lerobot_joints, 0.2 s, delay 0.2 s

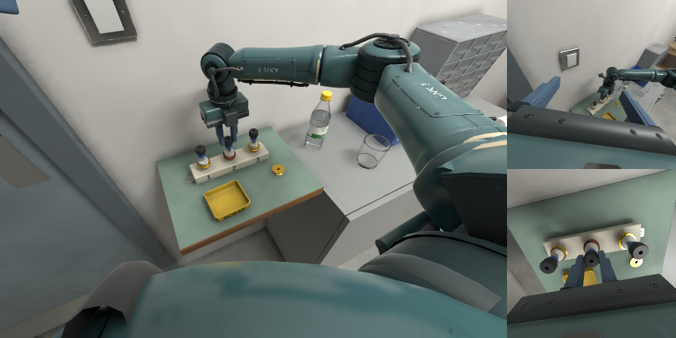R joints 87 34 -94 80 -92 83 45, 544 -184 107, 2 0 -100, 2 -100 0, 26. L joints 81 48 -36 127 -104 71 26, 435 90 476, 67 -67 -33, -73 -68 -10, 110. Torso joints 437. Base. Head -27 49. Camera 99 -36 512, 58 -30 -75, -46 -89 0
{"right_j1.pos": 87.0, "right_j2.pos": 33.7, "right_j3.pos": -93.9, "right_j4.pos": 79.6, "right_j5.pos": -92.2, "right_j6.pos": 83.4, "right_j7.pos": 45.1, "right_grip.pos": 23, "left_j1.pos": 80.6, "left_j2.pos": 47.6, "left_j3.pos": -35.6, "left_j4.pos": 127.3, "left_j5.pos": -103.8, "left_j6.pos": 71.5, "left_j7.pos": 26.4, "left_grip.pos": 100, "t1.pos": 437.4, "forward.pos": 0.0, "left.pos": 0.0, "turn_left.pos": 0.0, "pan.pos": -27.2, "tilt.pos": 48.9}

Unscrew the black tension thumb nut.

{"right_j1.pos": 87.3, "right_j2.pos": 33.7, "right_j3.pos": -94.1, "right_j4.pos": 79.9, "right_j5.pos": -92.1, "right_j6.pos": 83.4, "right_j7.pos": -3.6, "right_grip.pos": 15, "left_j1.pos": 80.6, "left_j2.pos": 47.7, "left_j3.pos": -35.5, "left_j4.pos": 127.3, "left_j5.pos": -103.7, "left_j6.pos": 71.4, "left_j7.pos": 26.4, "left_grip.pos": 100, "t1.pos": 437.1, "forward.pos": 0.1, "left.pos": 0.0, "turn_left.pos": 0.0, "pan.pos": -27.2, "tilt.pos": 48.9}
